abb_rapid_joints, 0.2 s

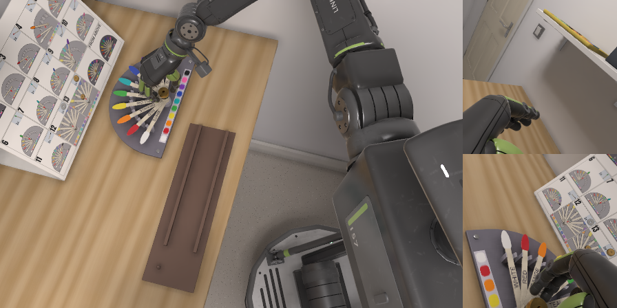R joints 5 97 -42 94 122 -20 -37, 385 -520 64, -1 0 -100, 97 24 -1, 31, tips 15 24 124, 24 69 125, 6 69 125, -10 40 66, -21 39 59. L joints 62 41 -43 139 22 -98 136, 492 130 412, 70 -62 -35, -65 -76 3, 96, tips 15 12 123, 21 -106 124, 4 -106 125, -13 -107 122, -28 -104 102. Torso joints 472. Base. Camera 309 59 1035, -6 -37 -93, -98 18 -1
T_ROB_R: MoveAbsJ [5.0,96.8,-41.8,94.0,122.4,-19.6,-37.1], vmax, fine, tool0;
T_ROB_R: g_MoveTo 30.7;
T_ROB_R: Set_thumb [15.1,23.7,123.9];
T_ROB_R: Set_index [23.6,69.4,125.2];
T_ROB_R: Set_middle [6.1,69.3,125.1];
T_ROB_R: Set_ring [-9.8,40.1,65.5];
T_ROB_R: Set_little [-21.2,39.3,59.2];
T_ROB_L: MoveAbsJ [61.7,41.4,-42.7,139.1,21.8,-98.3,136.4], vmax, fine, tool0;
T_ROB_L: g_MoveTo 96.0;
T_ROB_L: Set_thumb [15.0,12.0,123.1];
T_ROB_L: Set_index [21.1,-105.6,124.2];
T_ROB_L: Set_middle [4.0,-106.2,125.3];
T_ROB_L: Set_ring [-12.6,-106.9,121.5];
T_ROB_L: Set_little [-28.2,-104.4,102.2];
Set_torso [472.0];
Set_base [0.0,0.0,0.0];

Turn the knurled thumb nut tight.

T_ROB_R: MoveAbsJ [11.0,93.9,-44.3,89.0,131.5,-29.0,-56.1], vmax, fine, tool0;
T_ROB_R: g_MoveTo 30.5;
T_ROB_R: Set_thumb [14.4,24.4,124.0];
T_ROB_R: Set_index [23.6,68.9,125.1];
T_ROB_R: Set_middle [6.1,69.4,125.1];
T_ROB_R: Set_ring [-9.8,40.2,65.6];
T_ROB_R: Set_little [-21.0,39.4,59.2];
T_ROB_L: MoveAbsJ [61.7,41.3,-42.7,139.1,21.7,-98.4,136.4], vmax, fine, tool0;
